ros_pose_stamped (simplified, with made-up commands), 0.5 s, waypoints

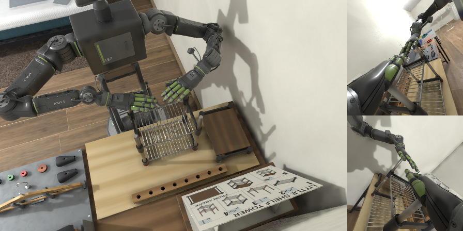R 358 -1 286, 21 42 -88, 35 81 47, 28, tips 56 104 75, 26 140 101, 4 154 102, -17 142 101, -40 122 85. L 378 183 300, 15 -45 -88, -28 83 -48, 29, tips 56 -104 74, 27 -144 97, 4 -153 102, -17 -145 97, -40 -122 85. Base. Camera 916 -64 1208, -44 18 -88, 40 92 -1
right_pose: {position: {x: 0.3585, y: -0.0005, z: 0.2862}, orientation: {x: 0.199, y: 0.949, z: 0.236, w: 0.059}}
right_gripper: {position: 0.0283}
right_thumb: {thumb_x: 0.0558, thumb_y: 0.1037, thumb_z: 0.0746}
right_index: {index_x: 0.0262, index_y: 0.1404, index_z: 0.1009}
right_middle: {middle_x: 0.0043, middle_y: 0.1536, middle_z: 0.1017}
right_ring: {ring_x: -0.0170, ring_y: 0.1422, ring_z: 0.1011}
right_little: {little_x: -0.0402, little_y: 0.1225, little_z: 0.0855}
left_pose: {position: {x: 0.3782, y: 0.1828, z: 0.3000}, orientation: {x: -0.154, y: 0.957, z: -0.243, w: 0.038}}
left_gripper: {position: 0.0294}
left_thumb: {thumb_x: 0.0557, thumb_y: -0.1042, thumb_z: 0.0740}
left_index: {index_x: 0.0268, index_y: -0.1436, index_z: 0.0968}
left_middle: {middle_x: 0.0043, middle_y: -0.1535, middle_z: 0.1016}
left_ring: {ring_x: -0.0174, ring_y: -0.1448, ring_z: 0.0973}
left_little: {little_x: -0.0401, little_y: -0.1224, little_z: 0.0848}
base: {forward: 0.0000, left: 0.0000, turn_left: 0.000}

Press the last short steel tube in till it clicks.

right_pose: {position: {x: 0.3606, y: -0.0008, z: 0.2842}, orientation: {x: 0.196, y: 0.951, z: 0.230, w: 0.059}}
right_index: {index_x: 0.0265, index_y: 0.1432, index_z: 0.0971}
right_middle: {middle_x: 0.0043, middle_y: 0.1536, middle_z: 0.1016}
right_ring: {ring_x: -0.0173, ring_y: 0.1450, ring_z: 0.0970}
right_little: {little_x: -0.0401, little_y: 0.1217, little_z: 0.0860}
left_pose: {position: {x: 0.3808, y: 0.1832, z: 0.2985}, orientation: {x: -0.154, y: 0.957, z: -0.242, w: 0.037}}
left_thumb: {thumb_x: 0.0556, thumb_y: -0.1039, thumb_z: 0.0742}
left_index: {index_x: 0.0267, index_y: -0.1431, index_z: 0.0965}
left_middle: {middle_x: 0.0042, middle_y: -0.1536, middle_z: 0.1015}
left_ring: {ring_x: -0.0173, ring_y: -0.1443, ring_z: 0.0976}
left_little: {little_x: -0.0399, little_y: -0.1224, little_z: 0.0855}
base: {forward: -0.0001, left: 0.0000, turn_left: 0.000}
